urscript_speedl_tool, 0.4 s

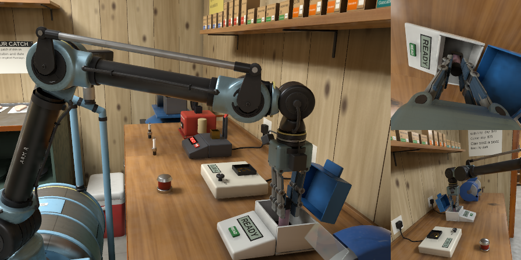R 218 375 711, 1 100 0, 98 -1 21, 22. Camera 1325, 0 26 97, 100 -1 0

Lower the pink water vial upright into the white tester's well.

speedl(in_tool([0.000, 0.000, 0.000, 0.00, 0.00, 0.00]), a=5)
rq_move(161)
